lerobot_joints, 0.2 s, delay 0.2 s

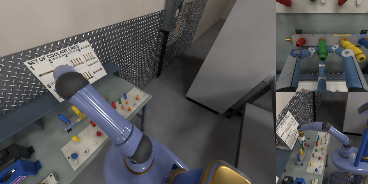R joints -13 42 -25 80 18 64 -75, 596 -22 125, -2 0 -100, 49 87 -1, 24, tips 0 -19 145, 18 12 145, -16 9 144. Torso joints 531. Base. Camera -10 90 729, 43 -52 -74, -77 -64 0
{"j1.pos": -13.1, "j2.pos": 41.6, "j3.pos": -24.5, "j4.pos": 79.7, "j5.pos": 17.9, "j6.pos": 63.7, "j7.pos": -74.7, "grip.pos": 17, "thumb_x.pos": 0.0, "thumb_y.pos": -19.0, "thumb_z.pos": 144.8, "index_x.pos": 18.4, "index_y.pos": 11.9, "index_z.pos": 144.9, "middle_x.pos": -15.8, "middle_y.pos": 9.5, "middle_z.pos": 144.3, "t1.pos": 530.7, "forward.pos": 0.0, "left.pos": 0.0, "turn_left.pos": 0.0}

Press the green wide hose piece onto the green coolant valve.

{"j1.pos": -13.0, "j2.pos": 41.7, "j3.pos": -24.4, "j4.pos": 79.6, "j5.pos": 17.9, "j6.pos": 63.9, "j7.pos": -74.6, "grip.pos": 19, "thumb_x.pos": 0.0, "thumb_y.pos": -21.5, "thumb_z.pos": 145.7, "index_x.pos": 20.1, "index_y.pos": 12.3, "index_z.pos": 145.5, "middle_x.pos": -17.5, "middle_y.pos": 10.6, "middle_z.pos": 144.9, "t1.pos": 531.2, "forward.pos": -0.1, "left.pos": 0.0, "turn_left.pos": 0.0}
